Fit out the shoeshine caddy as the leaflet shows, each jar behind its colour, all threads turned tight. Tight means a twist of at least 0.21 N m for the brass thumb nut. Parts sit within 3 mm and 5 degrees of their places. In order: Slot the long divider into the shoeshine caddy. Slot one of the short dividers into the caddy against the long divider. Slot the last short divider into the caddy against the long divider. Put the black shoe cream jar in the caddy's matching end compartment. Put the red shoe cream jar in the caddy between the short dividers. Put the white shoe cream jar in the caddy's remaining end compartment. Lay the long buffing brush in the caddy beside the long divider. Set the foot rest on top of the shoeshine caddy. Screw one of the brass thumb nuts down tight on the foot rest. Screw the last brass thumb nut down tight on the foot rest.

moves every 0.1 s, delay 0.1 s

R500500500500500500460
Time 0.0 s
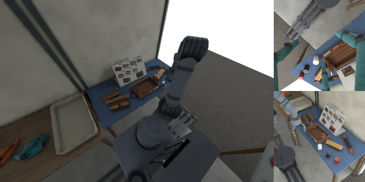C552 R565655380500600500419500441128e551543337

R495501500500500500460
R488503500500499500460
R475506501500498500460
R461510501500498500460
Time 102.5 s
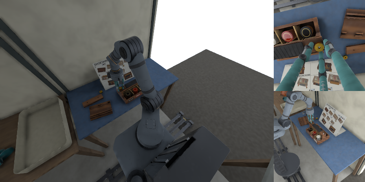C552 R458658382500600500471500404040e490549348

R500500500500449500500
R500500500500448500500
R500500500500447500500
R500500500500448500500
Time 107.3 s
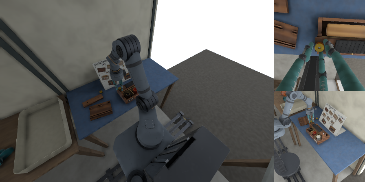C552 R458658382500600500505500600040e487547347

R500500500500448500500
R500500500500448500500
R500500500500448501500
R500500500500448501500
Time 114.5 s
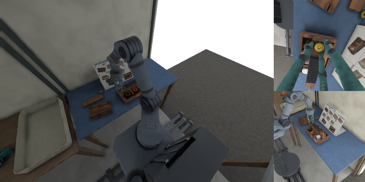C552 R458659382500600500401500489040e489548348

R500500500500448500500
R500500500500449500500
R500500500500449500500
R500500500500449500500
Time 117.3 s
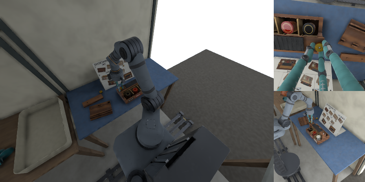C552 R458659382501600500479500402030e490549348

R499500500500552500500
R499500500500551501500
R499500500500552501500
R499500500500552500500
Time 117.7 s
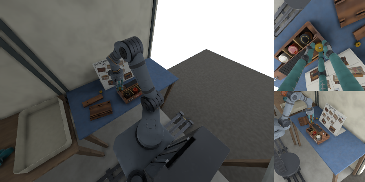C552 R458659382500600500417500444030e490549348

R499500501500552500500
R499500501500552501500
R499500501500552501500
R499500501500551500500
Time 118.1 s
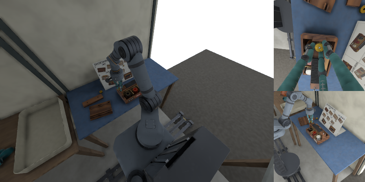C552 R458659382500600500402500518030e489548348

R499500501500551500500
R499500501500552500500e501500500
R500500501500553500500
R500500501500552501500
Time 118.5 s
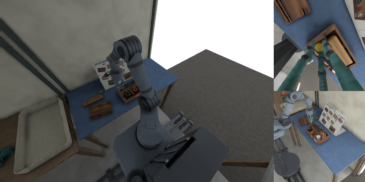C552 R458659382500600500442500582030e488548348

R500500501500551500500
R500500501500552500500
R500500501500551500500
R500500501500540500500
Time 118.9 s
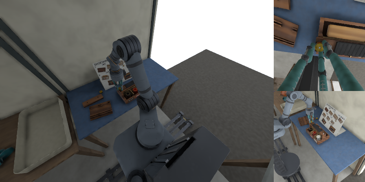C552 R457659382500600500515500599030e487547348

R500500500500528500500
R500500500500515500500
hold
hold
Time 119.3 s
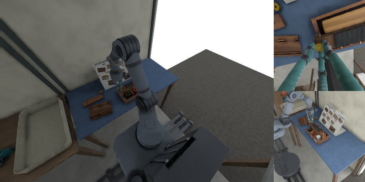C552 R457659382500600500548500588030e486547347

R500500500500497500510
R500500500500491500500
R501500500500474500500
R501500500500458500500
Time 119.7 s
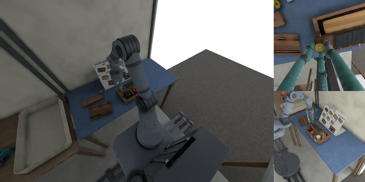C552 R457659382500600500539500592039e486547347

R500500500500450500500
R500500500500448500500
R500500500500448500500
R500500500500448500500
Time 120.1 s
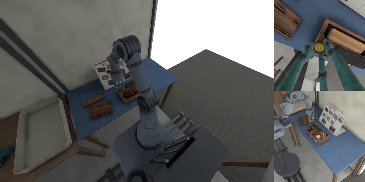C552 R458659382500600500467500594040e487547348

R500500500500448500500
R500500500500448500500
R500500500500448501500
R500500500500448500500
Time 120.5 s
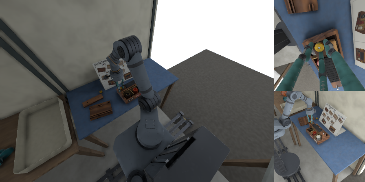C552 R458659382500600500410500545040e488548348

R500500500500448500500
R499500500500448500500
R500500500500448500500e505504501
R501500500500448500500
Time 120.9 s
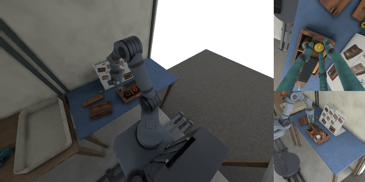C552 R457659382500600500405500470040e489548348

R501500500500448500500
R499500500500449500500
R499500500500449500500
R500500500500448500500
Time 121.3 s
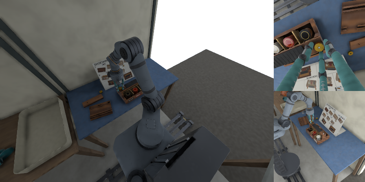C552 R457659382500600500453500412040e490549348

R501500500500448500500
R500500500500448500500
R500500500500448500500
R500500500500447500500
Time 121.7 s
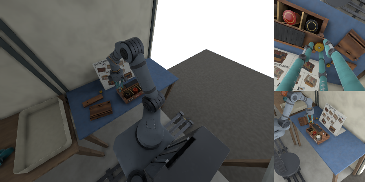C552 R458659382500600500527500404040e490550348

R500500500500448500500
R500500501501449500500
R500500501501449500500
R500500500500450500500
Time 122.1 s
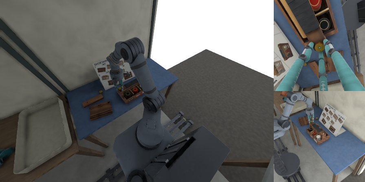C552 R458659382500600500587500450040e491550348

R500500500500460500500
R500500500500473500483
hold
R500500500500504500500
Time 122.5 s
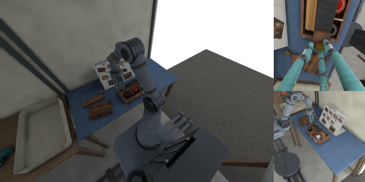C552 R458659382500600500600500500036e491550348

R500500500500525500500
R499500500500543500500
R499500500500551500500
R499500501500552500492e500502501
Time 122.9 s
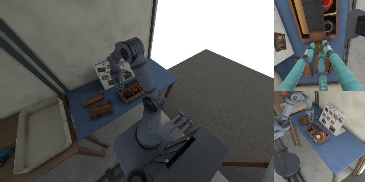C552 R458659382500600500591500458030e491550348

R499500501500552500500
R499500501500552500500
R499500501500552500500
R499500501500552500500
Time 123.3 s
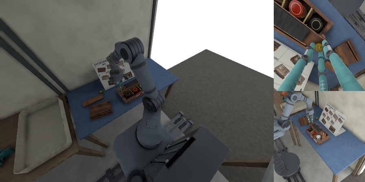C552 R458659382501600500537500407030e490550348

R499500501500553500500
R500500501500553500500
R500500501500552500500
R500500501500552500500
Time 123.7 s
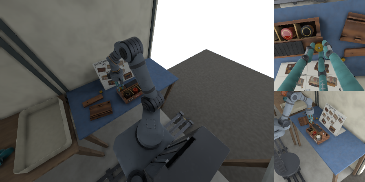C552 R458659382501600500460500408030e490549348

R500500501500551500500
R500500501500552500500
R500500501500552500500e502501500
R500500500500552501500
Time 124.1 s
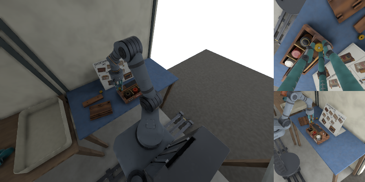C552 R458659382500600500408500461030e489549348

R500500500500552501500
R500500500500552500500
R500500500500552500500
R500500500500552500500
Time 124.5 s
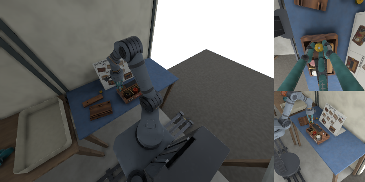C552 R458659382500600500407500536030e489548348

R500500500499552500500
R500500500499552500500
R500500500500552500500
R500500500500552500500
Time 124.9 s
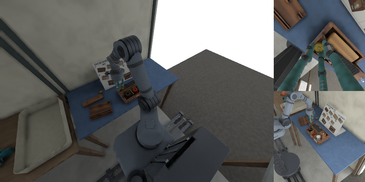C552 R458659382500600500458500591030e488548348

R500500499500552500500
R500500499500550500500
R500500499500541500500
R500500500500488500500
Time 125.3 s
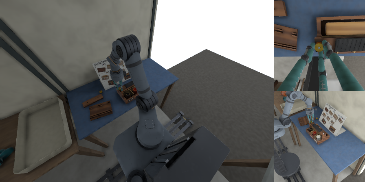C552 R458659382500600501530499596030e486547347

hold
hold
R500500500
hold
R500500500500502500500
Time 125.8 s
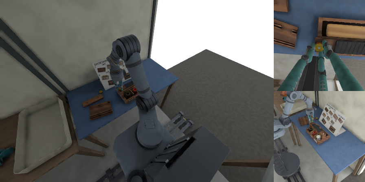C552 R458659382500600500512500599029e486547348

R500500500500509500500
R500500500500516500500
R500500500500498500500
hold
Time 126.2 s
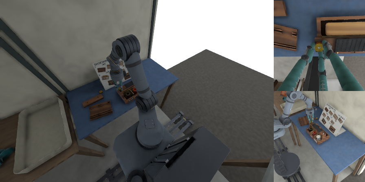C552 R458659382500600501522499597030e486547347

hold
hold
hold
R500500500500499500511
hold
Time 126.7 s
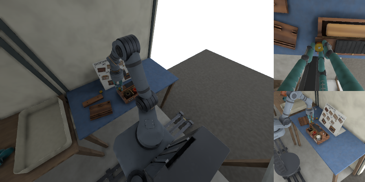C552 R458659382500600500515500599029e486547347

hold
hold
hold
hold
R500493500
